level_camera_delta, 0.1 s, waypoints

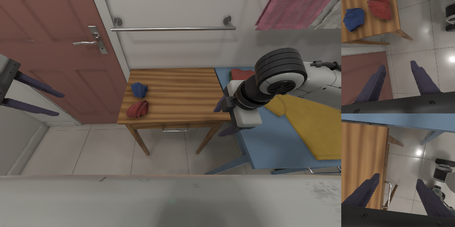R 190 381 219, 0 98 18, 2 18 -98, 89. L -403 313 251, 17 95 26, 3 26 -97, 60. Base. Head 0 56. Camera 1325, 0 83 56, 100 0 0

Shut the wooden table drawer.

done
